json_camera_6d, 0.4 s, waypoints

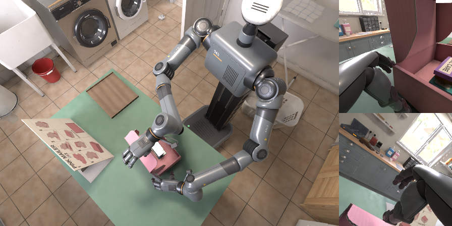R -140 203 803, -29 59 75, -75 35 -56, 66, tips 16 5 123, 27 88 125, 6 88 124, -16 88 121. L -38 351 1031, -31 -14 94, 95 -14 30, 91, tips 17 7 124, 28 -100 125, 6 -100 125, -17 -100 121. Base. Camera 1124, -1 -42 -91
{"right": {"position": [-0.140, 0.203, 0.803], "rotation": [0.596, 0.725, -0.346, -0.751, 0.350, -0.560], "gripper": 0.066, "thumb": [0.016, 0.005, 0.123], "index": [0.027, 0.088, 0.125], "middle": [0.006, 0.088, 0.124], "ring": [-0.016, 0.088, 0.121]}, "left": {"position": [-0.038, 0.351, 1.031], "rotation": [-0.088, -0.980, -0.178, 0.945, -0.139, 0.295], "gripper": 0.091, "thumb": [0.017, 0.007, 0.124], "index": [0.028, -0.100, 0.125], "middle": [0.006, -0.100, 0.125], "ring": [-0.017, -0.100, 0.121]}, "base": [0.000, 0.000, 0.000]}

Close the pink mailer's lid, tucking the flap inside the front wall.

{"right": {"position": [-0.110, 0.199, 0.847], "rotation": [0.635, 0.694, -0.339, -0.730, 0.397, -0.556], "gripper": 0.067, "thumb": [0.016, 0.005, 0.123], "index": [0.027, 0.088, 0.125], "middle": [0.006, 0.088, 0.125], "ring": [-0.016, 0.088, 0.121]}, "left": {"position": [-0.038, 0.351, 1.031], "rotation": [-0.091, -0.980, -0.179, 0.945, -0.141, 0.294], "gripper": 0.090, "thumb": [0.017, 0.007, 0.124], "index": [0.029, -0.099, 0.125], "middle": [0.006, -0.100, 0.125], "ring": [-0.017, -0.100, 0.121]}, "base": [0.000, 0.000, 0.000]}
